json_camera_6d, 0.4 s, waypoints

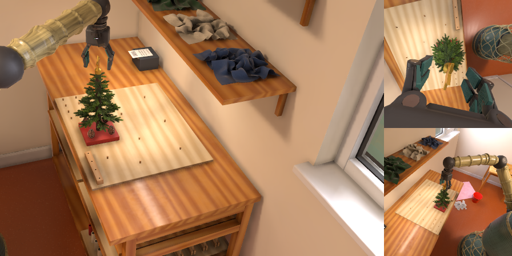R -360 -250 1742, -12 78 61, -99 -10 -6, 76. Camera 2084, 12 -79 -61
{"arm": {"position": [-0.360, -0.250, 1.742], "rotation": [-0.016, 0.612, -0.790, -0.993, -0.103, -0.059], "gripper": 0.076}}

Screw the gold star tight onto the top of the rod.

{"arm": {"position": [-0.360, -0.255, 1.741], "rotation": [-0.022, 0.612, -0.791, -0.993, -0.105, -0.054], "gripper": 0.036}}
